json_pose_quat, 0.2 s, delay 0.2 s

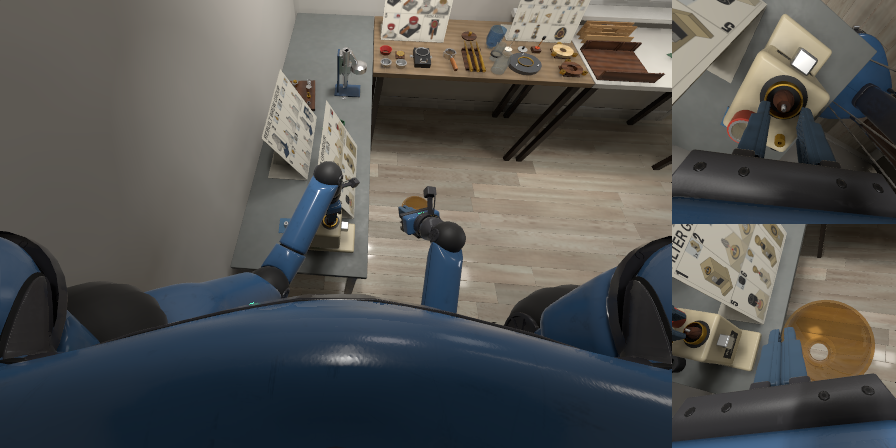R 451 -209 310, 68 19 -71, 27 -96 0, 4. L 480 23 228, 0 0 -100, -95 -32 0, 33. Base. Camera 91 1 988, 42 0 -91, 1 -100 0
{"right": {"position": [0.451, -0.209, 0.310], "rotation": [0.053, -0.915, -0.125, -0.379], "gripper": 0.004}, "left": {"position": [0.480, 0.023, 0.228], "rotation": [0.001, 0.811, -0.584, -0.001], "gripper": 0.033}, "base": [0.000, 0.000, 0.000]}

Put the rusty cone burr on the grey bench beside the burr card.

{"left": {"position": [0.480, 0.024, 0.208], "rotation": [0.001, 0.812, -0.584, -0.001]}}
